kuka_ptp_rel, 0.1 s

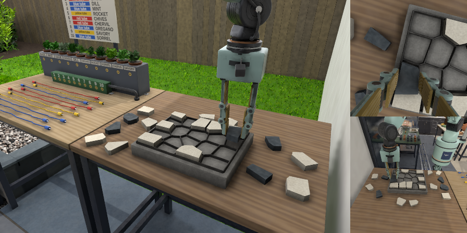R joints 46 51 88 0 41 -53, 638 -632 105, 0 0 -100, -11 99 0, 45. Torso joints 222. Camera -16 -826 472, 76 48 -44, 53 -85 -2

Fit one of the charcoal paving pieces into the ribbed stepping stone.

PTP_REL {A1 0.00, A2 0.33, A3 0.19, A4 0.01, A5 -0.56, A6 -0.02}
GRIP(35.2)
